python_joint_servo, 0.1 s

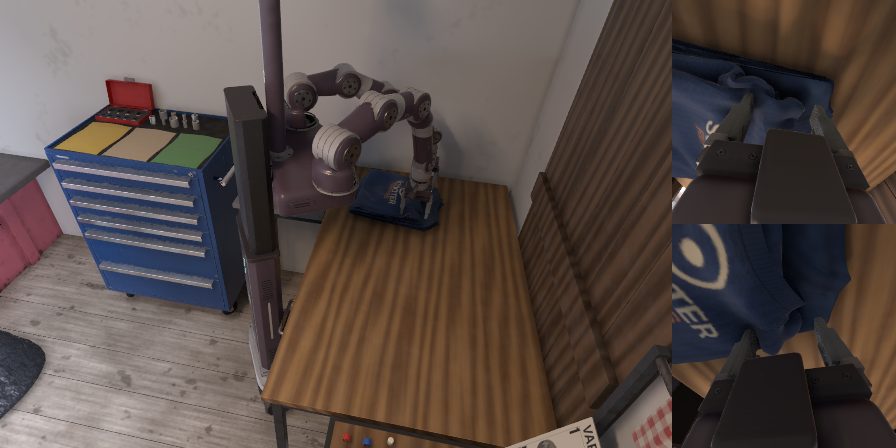R joints -25 69 17 75 0 19 -30, 453 -9 872, 0 0 -100, 82 -58 0, 83. L joints -3 80 22 34 -1 44 58, 578 165 871, 0 1 -100, 82 -58 -1, 82. Torso joints 884. Base. Camera -278 -1122 1865, 27 72 -64, 95 -32 3
right.servo_j([-0.430, 1.200, 0.301, 1.310, 0.000, 0.328, -0.527])
right.gripper.move(0.083)
left.servo_j([-0.049, 1.404, 0.378, 0.592, -0.009, 0.772, 1.013])
left.gripper.move(0.082)
torso.move(0.884)
base.move(0.000, 0.000, 0.000)

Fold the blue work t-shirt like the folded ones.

right.servo_j([-0.431, 1.169, 0.305, 1.334, -0.005, 0.332, -0.522])
right.gripper.move(0.082)
left.servo_j([-0.046, 1.348, 0.407, 0.629, -0.002, 0.756, 1.005])
